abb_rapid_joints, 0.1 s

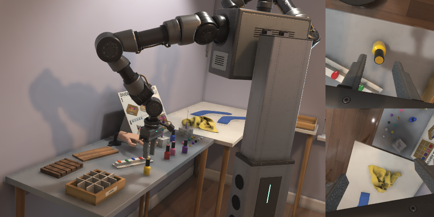R joints 136 2 -137 100 -39 38 -158, 516 -82 507, 0 0 -100, 26 97 0, 110. L joints 30 77 -111 126 -15 -47 145, 120 417 98, 0 1 -100, -64 77 1, 44. Torso joints 898. Base. Camera -1186 908 628, 90 -37 -23, -35 -93 10
T_ROB_R: MoveAbsJ [135.7,1.7,-136.6,100.0,-38.7,38.3,-158.3], vmax, fine, tool0;
T_ROB_R: g_MoveTo 110.0;
T_ROB_L: MoveAbsJ [29.9,76.5,-110.7,125.6,-14.6,-46.9,145.5], vmax, fine, tool0;
T_ROB_L: g_MoveTo 44.2;
Set_torso [898.4];
Set_base [0.0,0.0,0.0];

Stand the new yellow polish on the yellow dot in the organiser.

T_ROB_R: MoveAbsJ [135.7,1.7,-136.6,100.2,-38.7,38.2,-158.2], vmax, fine, tool0;
T_ROB_L: MoveAbsJ [28.6,73.8,-111.0,121.3,-12.3,-45.3,144.5], vmax, fine, tool0;
